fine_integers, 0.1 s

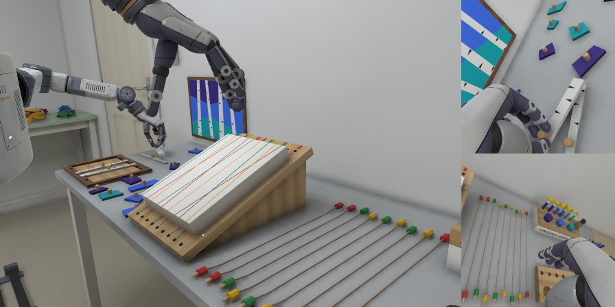R 490 -388 331, 0 0 -100, 100 0 0, 96, tips 15 -12 123, 21 106 124, 4 106 125, -13 107 122, -28 104 102. L 445 561 62, 0 0 -100, -94 34 0, 5, tips 14 -36 124, 25 -56 125, 6 -57 125, -10 -40 64, -21 -39 57. Base. Camera 423 -898 397, 21 94 -27, 97 -24 -5
49006,-38799,33089,-22195,-22218,4,9600,1496,-1202,12307,2111,10564,12424,395,10632,12533,-1254,10667,12163,-2814,10435,10223,44458,56107,6176,-18032,25671,32,514,1449,-3619,12420,2450,-5565,12547,633,-5702,12531,-980,-4010,6380,-2119,-3910,5747,0,0,0

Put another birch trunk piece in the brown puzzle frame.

48946,-38800,33142,-22201,-22223,0,9600,1492,-1200,12307,2113,10562,12425,393,10631,12533,-1256,10666,12164,-2815,10434,10224,39088,55532,6176,-13565,28330,-99,152,1504,-3877,12359,2333,-5304,12503,692,-5663,12527,-990,-4025,6439,-2091,-3906,5735,-6,13,0
